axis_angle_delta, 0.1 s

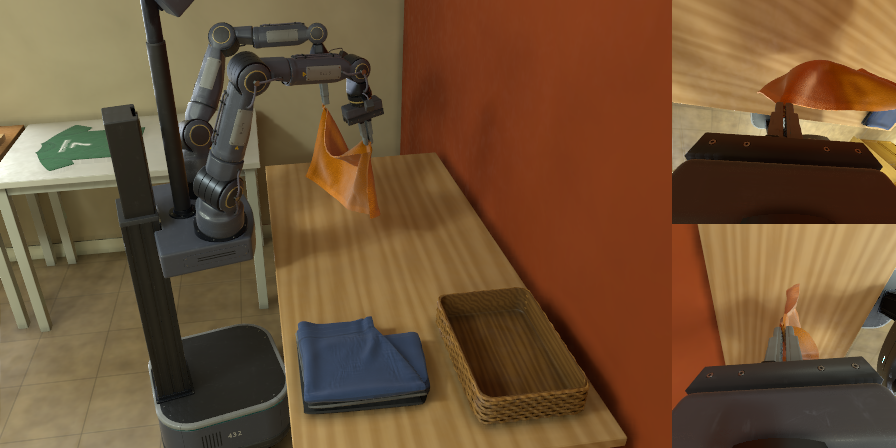R 515 -199 371, 17 0 -98, -98 -1 -17, 4. L 516 172 371, 0 -26 -97, 0 -97 26, 2. Base. Camera -171 -1815 1111, 29 81 -50, 94 -35 -3

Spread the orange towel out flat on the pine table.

right position: 0.0 0.0 0.0; rotation: -0.38 -0.16 -0.91 0.2; gripper: 0.0
left position: 0.0 0.0 0.0; rotation: -0.34 -0.82 -0.47 0.1; gripper: 0.1
base: -0.8 -1.3 -5.8
